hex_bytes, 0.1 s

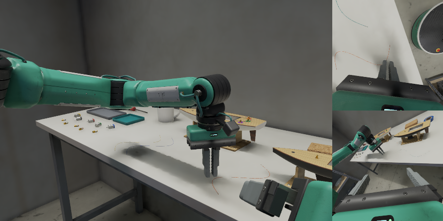R 133 178 232, -1 43 90, 89 42 -19, 110. L 99 319 609, 0 100 1, -99 0 -14, 8. Camera 1153, -1 25 97, 100 4 0

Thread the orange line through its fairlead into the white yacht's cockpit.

8008008008008008000008008058007F980180BEB0
